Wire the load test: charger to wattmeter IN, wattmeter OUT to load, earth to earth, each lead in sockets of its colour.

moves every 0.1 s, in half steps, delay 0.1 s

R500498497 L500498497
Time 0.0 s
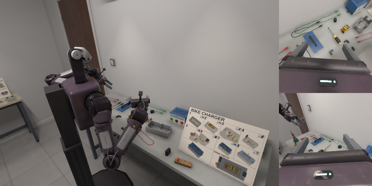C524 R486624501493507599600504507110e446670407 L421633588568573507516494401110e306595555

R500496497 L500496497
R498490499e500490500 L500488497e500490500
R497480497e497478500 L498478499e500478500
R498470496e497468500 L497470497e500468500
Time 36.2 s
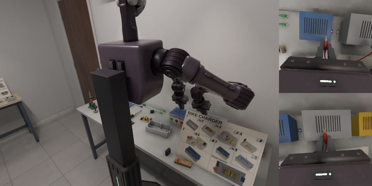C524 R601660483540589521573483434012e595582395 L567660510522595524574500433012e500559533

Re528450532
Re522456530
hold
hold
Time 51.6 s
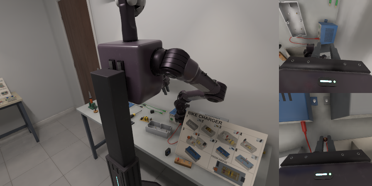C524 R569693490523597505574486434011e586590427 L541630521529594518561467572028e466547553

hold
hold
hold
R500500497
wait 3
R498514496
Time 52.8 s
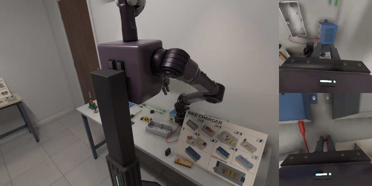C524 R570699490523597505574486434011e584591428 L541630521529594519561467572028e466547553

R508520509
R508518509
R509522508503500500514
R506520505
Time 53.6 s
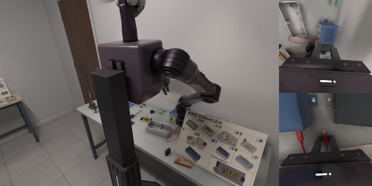C524 R572704492522597504574486434026e582593431 L541630521529594518561467572028e466547553

R498494499
R498486499
R500476500
R500482500
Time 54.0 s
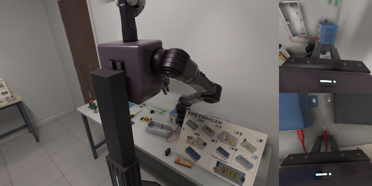C524 R572702492523597505574486434026e582592430 L541630521529594519561467572028e466547553

hold
hold
R502504501508498507500
R505512504511494512500
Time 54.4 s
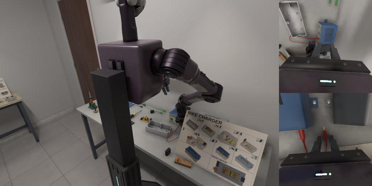C524 R572701493522597506574487434026e583592430 L541630521529594518561467572028e466547553

R507516501508494509500
R503518500505498504500
R498512499
hold
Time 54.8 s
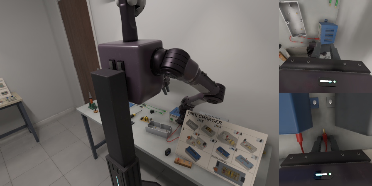C524 R573704493516598511576495436026e585591427 L541630521529594519561467572028e466547553

hold
R500500500500500500474
hold
hold
hold
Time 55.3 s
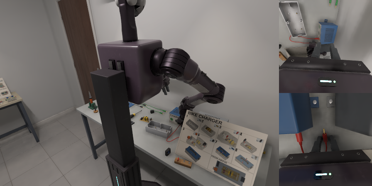C524 R573704493516598511576495436026e585591427 L541630521529594519561467572028e466547553

hold
hold
R498496496
R495482490494504492500
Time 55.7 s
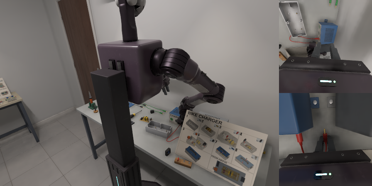C524 R573705493516598511576495436012e584592427 L541630521529594518561467572028e466547553

R493466483486506485500
R507462474484504481500
R524468466484504481500
R537476460484502481500
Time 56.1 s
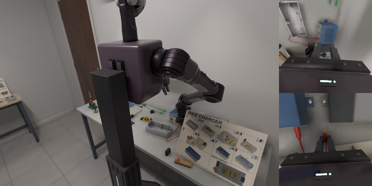C524 R574698489527596502573481434012e584591428 L541630521529594518561467572028e466547553

R543484463485500484500
R538492475489500488500
R528498489494500492500
R514500496
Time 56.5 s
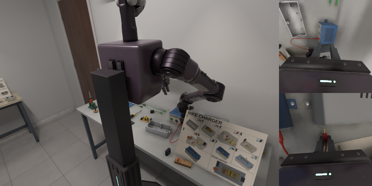C524 R583695483537593493570467436012e585590429 L541630521529594519561467572028e466547553

hold
R498498499
hold
R500498500
R503498503
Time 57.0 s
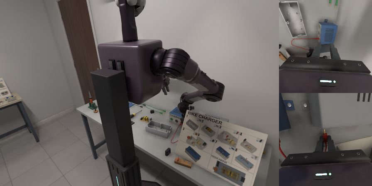C524 R584695483538592492570466437012e585590429 L541630521529594519561467572028e466547553

R505498507500502500500
R505498507
R505500507
R508498509
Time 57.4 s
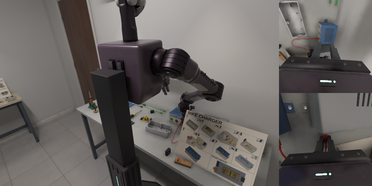C524 R585696484537592491569466436012e584590430 L541630521529594519561467572028e466547553

R511498512
R500500500500500500500
R500498500
hold
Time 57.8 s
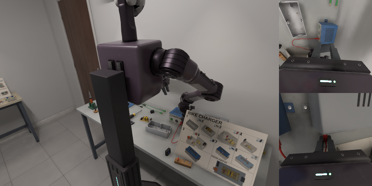C524 R585696484537592491569466437012e584590431 L541630521529594519561467572028e466547553

R501498498501500498500
hold
hold
hold
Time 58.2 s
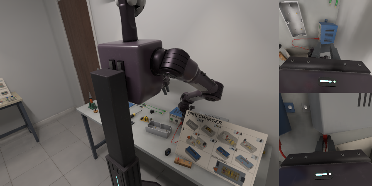C524 R585696484537592491569466437012e584590431 L541630521529594518561467572028e466547553

R502498501
R503498503
R505498504
hold
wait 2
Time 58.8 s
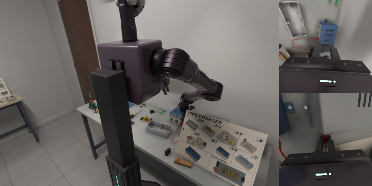C524 R585696484537592491569466437012e584590431 L541630521529594519561467572028e466547553

hold
R502498504
hold
R505496504
R506496502
hold
R506498502
hold
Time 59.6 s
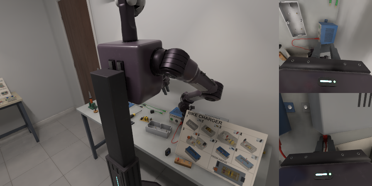C524 R585696484537593491570466437012e584590431 L541630521529594519561467572028e466547553

R507500501
R506502502
hold
R503500503
R502500504
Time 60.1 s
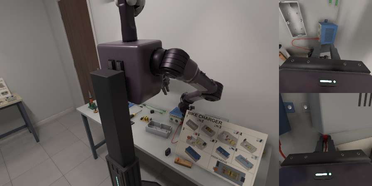C524 R585696484537592491569466437012e584590431 L541630521529594519561467572028e466547553

hold
R500496506
R500494506
R499494507
R499490507
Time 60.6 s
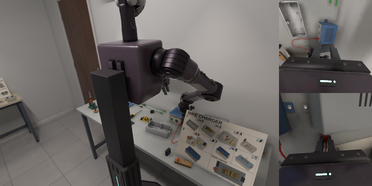C524 R585696484537592490569466437012e584590431 L541630521529594518561467572028e466547553

hold
R503490505
R505492504
R507496501
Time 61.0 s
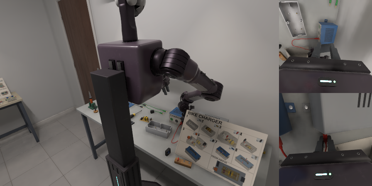C524 R584695484537593490570466437012e584590431 L541630521529594519561467572028e466547553

hold
R511498499
R513500498
R513502498
